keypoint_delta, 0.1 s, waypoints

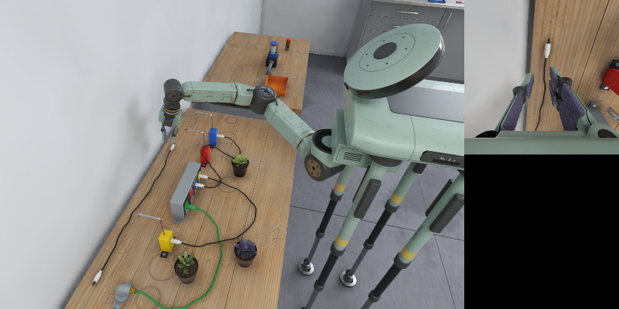R -256 861 1043, -19 98 8, 97 20 -11, 28. Base. Camera 975, 2 68 73, 100 -2 0

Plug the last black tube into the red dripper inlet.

R495543502507503504506501492 B500500500
